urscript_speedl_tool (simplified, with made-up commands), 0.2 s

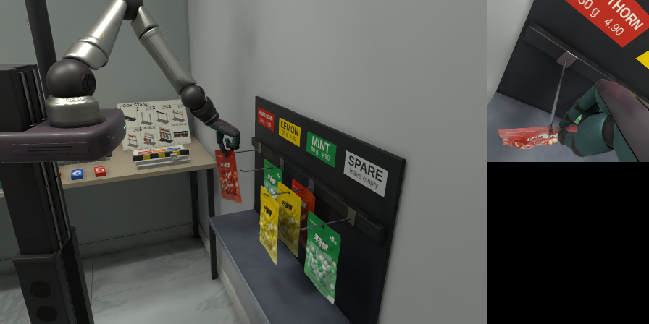R -54 414 1158, 0 100 0, 98 0 18, 0, tips 12 37 124, 17 53 125, 6 44 70, -10 40 62, -22 39 57. Camera 1522, 0 36 93, 100 0 0

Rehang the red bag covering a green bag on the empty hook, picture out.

speedl(in_tool([0.010, 0.048, 0.021, 0.00, 0.00, 0.00]), a=5)
rq_move(255)
set_thumb([0.000, 0.000, 0.000])
set_index([0.000, 0.000, 0.000])
set_middle([0.000, 0.000, 0.000])
set_ring([0.000, 0.000, 0.000])
set_little([0.000, 0.000, 0.000])
